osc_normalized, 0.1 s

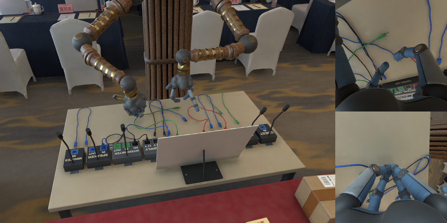R 557 -306 53, -34 16 -93, -30 92 27, 0, tips 0 -9 180, 8 0 183, 0 10 181, -10 1 180. L 534 -42 98, 1 0 -100, -40 91 0, 23, tips 0 21 163, 146 0 157, 0 -21 163, -146 0 158. Base. Camera 1771 -372 965, -79 16 -60, 19 98 0

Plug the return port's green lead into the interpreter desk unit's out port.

[0.034, 0.056, -0.009, 0.001, 0.006, 0.061, 1.00, 0.000, 0.000, 0.000, 0.000, 0.000, 0.000, 0.000, 0.000, 0.000, 0.000, 0.000, 0.000, -0.038, 0.015, 0.020, -0.001, -0.002, 0.112, 0.76, 0.000, 0.000, 0.000, 0.000, 0.000, 0.000, 0.000, 0.000, 0.000, 0.000, 0.000, 0.000, 0.000, 0.000, 0.000]
